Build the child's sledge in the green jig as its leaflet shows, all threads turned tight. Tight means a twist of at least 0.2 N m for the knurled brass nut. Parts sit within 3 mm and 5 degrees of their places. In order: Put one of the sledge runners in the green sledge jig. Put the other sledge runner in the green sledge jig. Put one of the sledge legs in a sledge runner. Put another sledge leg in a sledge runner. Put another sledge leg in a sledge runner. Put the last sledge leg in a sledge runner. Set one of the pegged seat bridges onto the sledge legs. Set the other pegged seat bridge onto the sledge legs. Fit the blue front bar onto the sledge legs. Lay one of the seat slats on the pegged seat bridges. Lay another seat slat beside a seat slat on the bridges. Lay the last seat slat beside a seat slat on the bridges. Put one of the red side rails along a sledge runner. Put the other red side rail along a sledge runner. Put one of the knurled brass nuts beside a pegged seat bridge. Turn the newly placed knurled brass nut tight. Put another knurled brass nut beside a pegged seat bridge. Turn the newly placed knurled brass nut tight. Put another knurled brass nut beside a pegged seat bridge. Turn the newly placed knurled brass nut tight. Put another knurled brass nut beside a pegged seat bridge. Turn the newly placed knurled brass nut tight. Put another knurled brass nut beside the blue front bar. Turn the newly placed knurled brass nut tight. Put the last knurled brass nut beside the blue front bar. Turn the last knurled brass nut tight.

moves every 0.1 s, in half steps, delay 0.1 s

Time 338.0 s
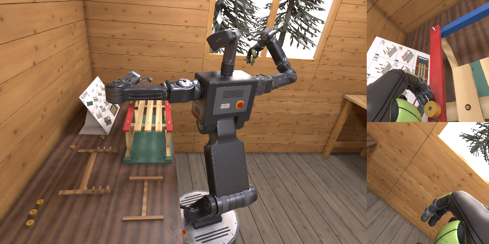C529 R624588640500600500480500598034t515522625i524571626m506572626r490540566l478539560e674597596 L429653585499600500555500416031t515476624i524430626m507430625r490459566l478461560e431599488

Re499500498 L499498503501394497500e488466600
L501500502499386498500
L498498501498382501500
L501502497497380499500e510482615
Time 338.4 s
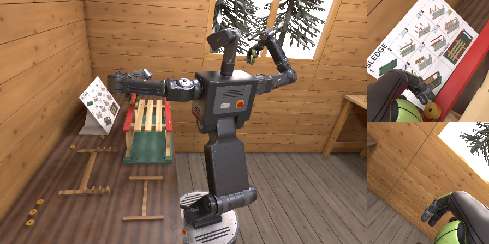C529 R624588640500600500480500598034t515522625i524571626m506572626r490540566l478539560e674597596 L429653586500600501598500478031t515476624i524430626m507430625r490459566l478461560e429594507

Re498502501 L501498497499380498500t500495501i500506500m500505500
L501498497499378498500t500491501e523474592
L501498497498390496500t500496500i500506500m500505500e525468580
L499496498497434499500t500495500i500501500m499500500
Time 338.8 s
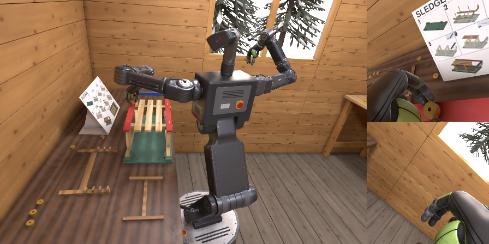C529 R624588640500600500480500598034t515522625i524571626m506572626r490540566l478539560e674598596 L429654586500600501579499562024t515472625i524434626m507433626r490459566l478461560e432590529

L499496498497476499500t501496498i499503499m500502499r500500499l500500499
L501498497499496498500t501490497i499505498m500505497r500500497l501500497
Lt501492497m500505498
L501496497500510500500t501492498m500505499r500500497
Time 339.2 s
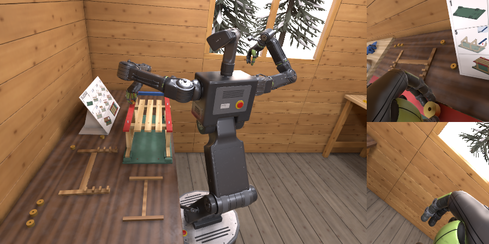C529 R624588640500600500480500598034t515522625i524571626m506572626r490540566l478539560e674597596 L428654586500600500557500582020t515470624i524435625m507434625r490459565l479461559e434588535

L500494496501552502500t501492498r500500497l501500497e494490476
L498494496501594502500i499504499
L498494496500614500500r500500497
L501496497500614500500t500490497r500500497l500500498e482502409
